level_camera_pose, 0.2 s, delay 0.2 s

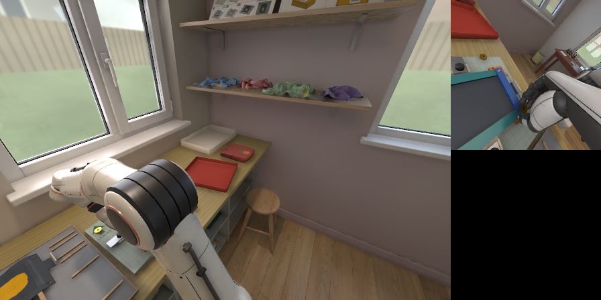R -303 586 405, 0 100 -1, 100 0 3, 17, tips 23 48 176, 33 86 177, 9 86 177, -14 57 87, -30 57 79. Base. Camera 1452, 0 49 87, 100 0 0
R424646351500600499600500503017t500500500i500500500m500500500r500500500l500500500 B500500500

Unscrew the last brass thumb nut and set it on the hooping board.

R424646351500600500562500578001t500514496i499493498m500495498r500501495l500501496
